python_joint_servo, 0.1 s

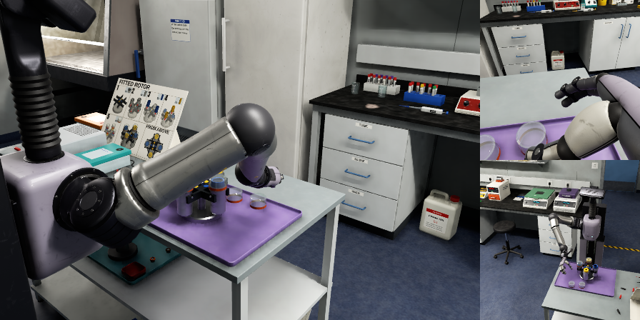R joints 132 36 26 109 11 24 6, 601 -97 119, 37 68 -64, 87 -49 -1, 64, tips 12 1 104, 20 78 105, 5 77 105, -8 34 55. Torso joints 694. Base. Camera -280 -741 627, 72 59 -38, 63 -77 0
arm.servo_j([2.297, 0.634, 0.450, 1.904, 0.190, 0.417, 0.096])
arm.gripper.move(0.064)
arm.move_thumb(0.012, 0.001, 0.104)
arm.move_index(0.020, 0.078, 0.105)
arm.move_middle(0.005, 0.077, 0.105)
arm.move_ring(-0.008, 0.034, 0.055)
torso.move(0.694)
base.move(0.000, 0.000, 0.000)

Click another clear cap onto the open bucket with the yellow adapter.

arm.servo_j([2.122, 0.691, 0.528, 1.842, 0.045, 0.441, 0.113])
